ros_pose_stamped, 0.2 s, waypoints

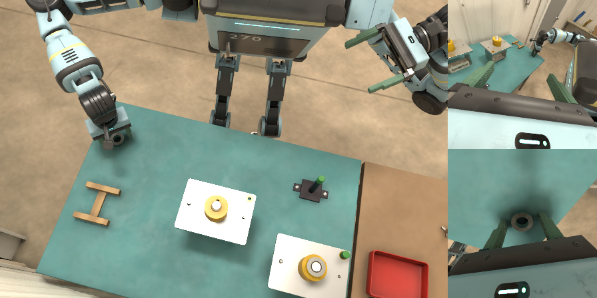R 396 -407 17, 1 0 -100, 52 -85 0, 67. L 305 212 366, 37 -86 -35, -90 -43 8, 110. Base. Camera 831 -74 1036, -39 -1 -92, -10 99 4
right_pose: {position: {x: 0.3958, y: -0.4075, z: 0.0167}, orientation: {x: 0.963, y: 0.270, z: 0.005, w: 0.001}}
right_gripper: {position: 0.0675}
left_pose: {position: {x: 0.3047, y: 0.2115, z: 0.3655}, orientation: {x: 0.707, y: -0.421, z: 0.462, w: 0.332}}
left_gripper: {position: 0.1100}
base: {forward: 0.0000, left: 0.0000, turn_left: 0.000}

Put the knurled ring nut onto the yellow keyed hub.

right_pose: {position: {x: 0.3958, y: -0.4075, z: 0.0147}, orientation: {x: 0.963, y: 0.270, z: 0.005, w: 0.001}}
left_pose: {position: {x: 0.3046, y: 0.2116, z: 0.3655}, orientation: {x: 0.707, y: -0.421, z: 0.462, w: 0.332}}
base: {forward: -0.0002, left: 0.0000, turn_left: 0.000}
